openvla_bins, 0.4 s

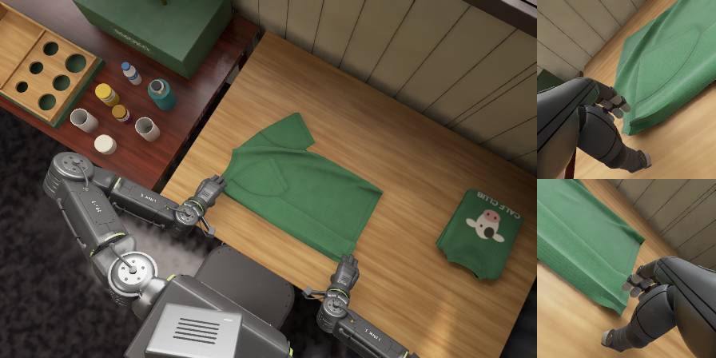R 213 267 1179, 7 6 100, 51 -86 1, 55, tips 13 6 105, 18 73 106, 3 73 105, -10 73 102, -23 73 92. L -157 46 1216, 7 6 100, -51 86 -1, 55, tips 12 -6 105, 18 -73 106, 3 -73 106, -11 -73 102, -23 -74 92. Base. Camera 1248, 0 -18 -98

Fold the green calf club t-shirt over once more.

131 121 121 126 126 128 150 128 132 128 128 126 128 128 127 128 128 127 128 129 127 128 133 122 122 126 127 128 149 128 124 128 128 130 128 128 129 128 128 129 128 128 128 128 128 128 128
